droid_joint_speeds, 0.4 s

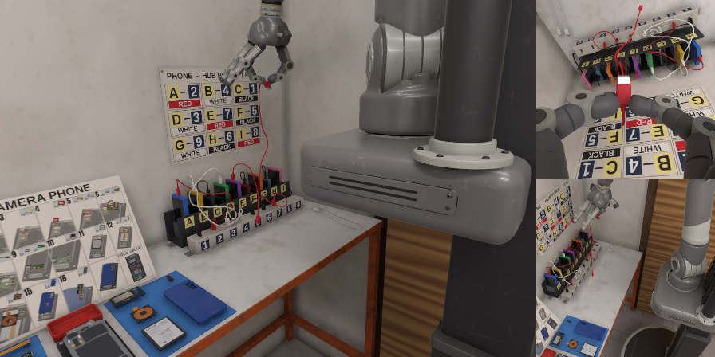R joints 55 6 37 110 -21 58 -101, 548 -180 1276, 26 -9 -96, 35 94 0, 9, tips 0 -19 158, 30 126 155, 0 13 160, -30 120 161. Torso joints 905. Base. Camera -153 535 1267, 68 -68 -27, -72 -70 -4

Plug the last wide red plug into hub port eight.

[0.00, 0.08, -0.04, -0.05, -0.05, -0.07, 0.08, 1.00, 0.000, 0.000, 0.000, 0.000, 0.000, 0.000, 0.000, 0.000, 0.000, 0.000, 0.000, 0.000, 0.000, 0.000, 0.000, 0.000]
